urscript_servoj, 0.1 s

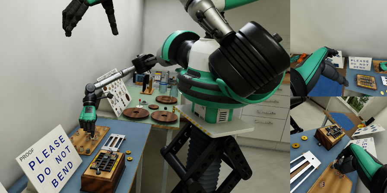R joints 38 67 -59 89 114 -56 -77, 417 -282 101, -2 8 -100, 23 97 7, 3, tips 15 33 124, 16 58 125, 7 44 65, -10 41 57, -22 41 52. L joints 102 43 -56 105 83 -95 68, 453 83 596, 0 -35 -94, -100 0 0, 96, tips 15 12 123, 21 -106 124, 4 -106 125, -13 -107 122, -28 -104 102. Torso joints 347. Base. Camera 524 677 611, -34 -89 -31, -94 34 6
servoj([0.6718, 1.1619, -1.0325, 1.5460, 1.9937, -0.9694, -1.3491]) # right
rq_move(248) # right
set_thumb([0.015, 0.033, 0.124]) # right
set_index([0.016, 0.058, 0.125]) # right
set_middle([0.007, 0.044, 0.065]) # right
set_ring([-0.010, 0.041, 0.057]) # right
set_little([-0.022, 0.041, 0.052]) # right
servoj([1.7885, 0.7468, -0.9734, 1.8356, 1.4462, -1.6568, 1.1861]) # left
rq_move(0) # left
set_thumb([0.015, 0.012, 0.123]) # left
set_index([0.021, -0.106, 0.124]) # left
set_middle([0.004, -0.106, 0.125]) # left
set_ring([-0.013, -0.107, 0.122]) # left
set_little([-0.028, -0.104, 0.102]) # left
set_torso([0.347])
set_base([0.000, 0.000, 0.0000])

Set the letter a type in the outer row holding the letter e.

servoj([0.6380, 1.2543, -1.0466, 1.7466, 1.9020, -0.7053, -0.9292]) # right
rq_move(255) # right
set_thumb([0.016, 0.044, 0.121]) # right
set_index([0.018, 0.048, 0.122]) # right
set_middle([0.007, 0.044, 0.064]) # right
set_little([-0.021, 0.041, 0.052]) # right
